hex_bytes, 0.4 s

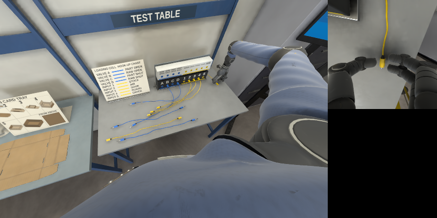R 553 816 849, 0 100 -1, 93 0 38, 26, tips 0 -25 159, 15 23 160, -15 24 160. Base. Head -17 57. Camera 841, 0 85 53, 100 1 0

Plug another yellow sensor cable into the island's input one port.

7FD7FE8D980980C807D3D800800800800800800800800800800800800800800
